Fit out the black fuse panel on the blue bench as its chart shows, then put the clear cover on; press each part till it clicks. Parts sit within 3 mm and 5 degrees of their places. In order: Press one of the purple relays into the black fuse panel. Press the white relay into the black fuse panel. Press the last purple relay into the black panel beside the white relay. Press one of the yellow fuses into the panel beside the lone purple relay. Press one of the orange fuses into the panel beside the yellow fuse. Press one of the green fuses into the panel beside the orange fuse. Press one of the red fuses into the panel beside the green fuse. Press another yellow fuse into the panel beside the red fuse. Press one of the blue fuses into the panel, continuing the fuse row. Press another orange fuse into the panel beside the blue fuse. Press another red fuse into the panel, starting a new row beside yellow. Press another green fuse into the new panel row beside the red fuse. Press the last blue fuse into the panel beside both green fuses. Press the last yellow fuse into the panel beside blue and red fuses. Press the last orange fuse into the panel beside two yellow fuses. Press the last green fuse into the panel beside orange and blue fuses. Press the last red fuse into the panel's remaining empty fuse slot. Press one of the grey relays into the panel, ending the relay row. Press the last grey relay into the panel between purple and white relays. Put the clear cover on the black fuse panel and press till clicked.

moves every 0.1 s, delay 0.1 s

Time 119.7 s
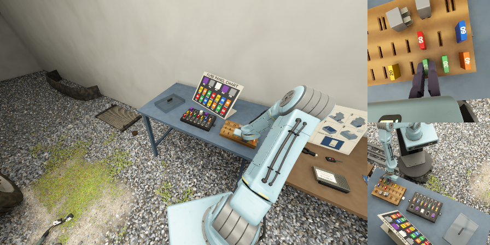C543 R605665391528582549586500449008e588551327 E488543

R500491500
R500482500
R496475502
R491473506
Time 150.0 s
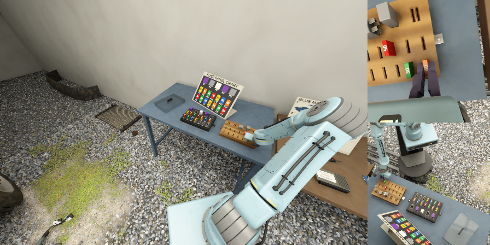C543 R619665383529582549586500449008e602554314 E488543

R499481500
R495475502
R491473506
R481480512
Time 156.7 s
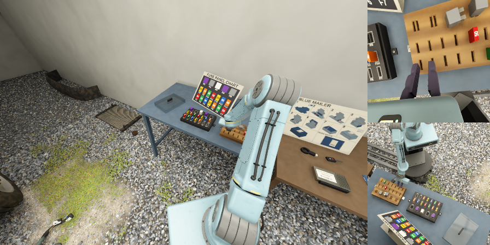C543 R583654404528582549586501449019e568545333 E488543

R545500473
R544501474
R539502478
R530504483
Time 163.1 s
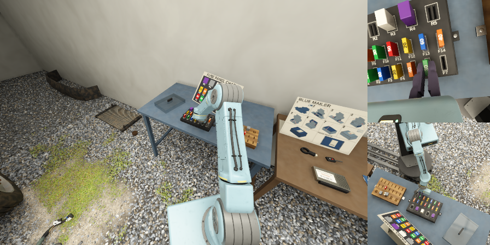C543 R539663430528582549586501449008e538559352 E488543

R500515500
R500519499
R500517500
hold
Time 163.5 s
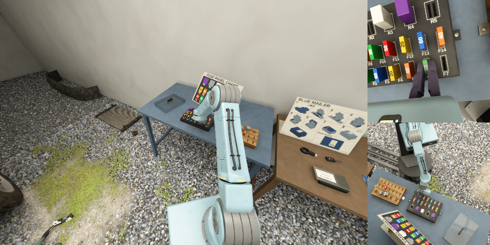C543 R539665430529582550586501449008e537561354 E488543

R500511499
R500504499
R500500499
R500498499
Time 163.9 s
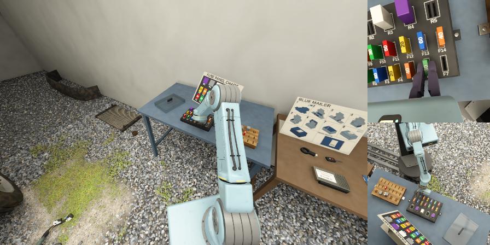C543 R539665430529582550586501449008e537561353 E488543

R500497499
R500497499499500500500
hold
hold
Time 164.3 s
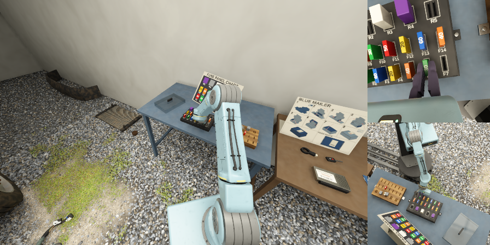C543 R539665430529583549586500449008e537561353 E488543

R500497499500500500511
hold
hold
hold
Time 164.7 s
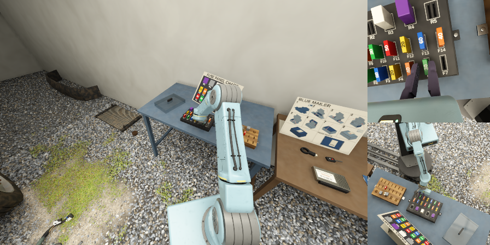C543 R539664430529582549586500449019e537560353 E488543

R501499500
R502489499
R504480498
R512478495
R522483492
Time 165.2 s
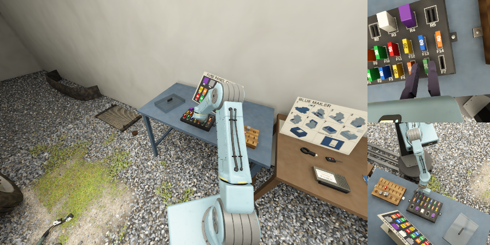C543 R540660429529582549586500449019e539557351 E488543

R535490487
R546495483e524488487
R551499480e526490487
R553500479e526491488
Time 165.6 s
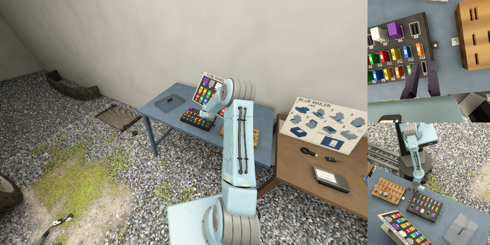C543 R554654424529582549586500449019e546551345 E488543

R552500479e526492488
R552501480
R552501480
R553500479
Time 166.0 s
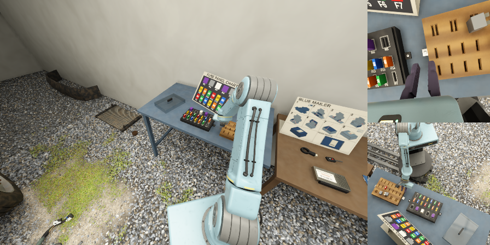C543 R576654415528583549586500449019e557548340 E488543

R552500479
R552500480
R546501483
R538504485
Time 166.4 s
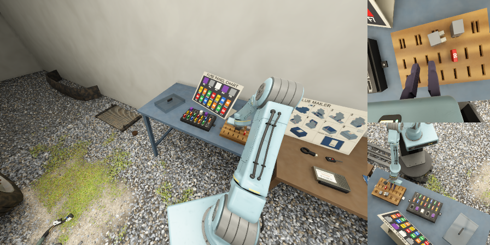C543 R599654406528583549586500449019e572547333 E488543

R525507490
R515510494
R507510498
R502507500
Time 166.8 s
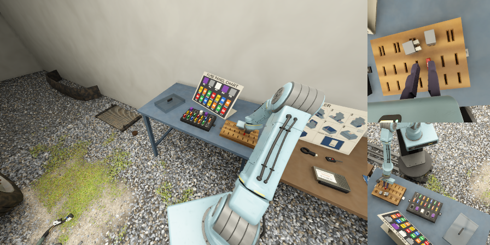C543 R611657401528583549586500449019e583550329 E488543

R500503500
hold
hold
hold
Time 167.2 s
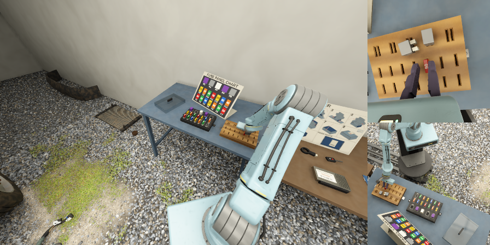C543 R611659401529583549586500449019e585551329 E488543

R500506500
R500511500501500500500
R500513500
R499510500
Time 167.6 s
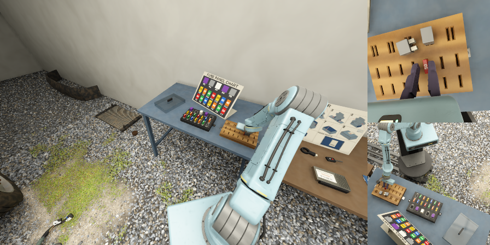C543 R612661401529582549586500449019e588553329 E489543

R498507501
R498504501
hold
hold
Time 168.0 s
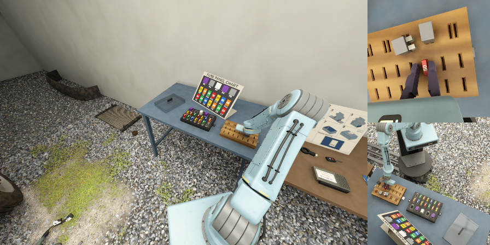C543 R611665401529582549586501449019e590556330 E488543

R500500500500500500481
hold
hold
hold
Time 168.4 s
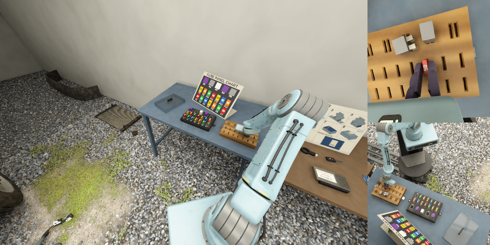C543 R611665401529582549586501449009e590556330 E488543

hold
hold
R500499500
R500492500
